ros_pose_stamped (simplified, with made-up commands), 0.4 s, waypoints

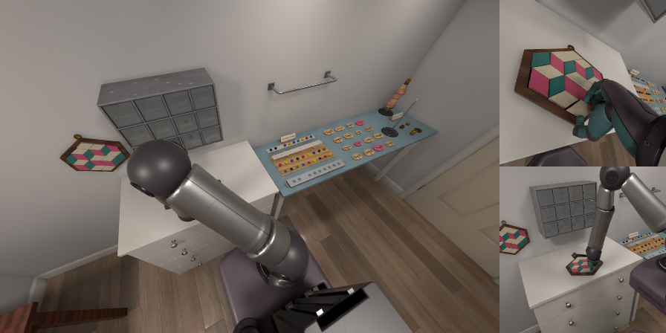R 439 173 23, 0 0 -100, 86 -50 0, 17, tips 17 24 107, 17 68 108, 7 44 66, -10 42 59, -21 40 54. Base. Camera 11 124 796, 57 -26 -78, -42 -91 0
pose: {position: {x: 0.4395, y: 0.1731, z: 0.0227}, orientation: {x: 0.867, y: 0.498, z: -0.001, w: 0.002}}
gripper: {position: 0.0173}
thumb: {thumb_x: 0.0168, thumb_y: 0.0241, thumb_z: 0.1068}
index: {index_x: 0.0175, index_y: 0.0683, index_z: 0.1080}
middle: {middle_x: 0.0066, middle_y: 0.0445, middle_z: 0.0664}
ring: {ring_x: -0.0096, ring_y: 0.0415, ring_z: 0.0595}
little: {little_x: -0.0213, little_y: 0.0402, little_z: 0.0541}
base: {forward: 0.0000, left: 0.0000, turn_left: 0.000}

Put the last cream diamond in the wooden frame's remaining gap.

pose: {position: {x: 0.4426, y: 0.1723, z: 0.0166}, orientation: {x: 0.867, y: 0.498, z: -0.001, w: 0.002}}
gripper: {position: 0.0161}
ring: {ring_x: -0.0098, ring_y: 0.0410, ring_z: 0.0600}
little: {little_x: -0.0203, little_y: 0.0401, little_z: 0.0548}
base: {forward: 0.0000, left: 0.0002, turn_left: 0.000}
